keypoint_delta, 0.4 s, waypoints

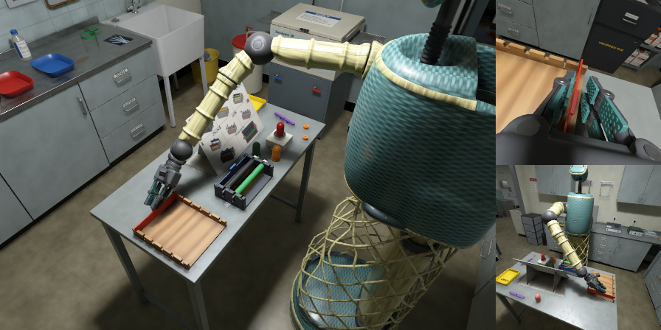R -360 1014 838, -45 59 -68, -83 0 55, 21. Base. Camera 1105, 0 70 72, 100 0 0

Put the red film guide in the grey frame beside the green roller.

R500512500499501500499501500 B500500500
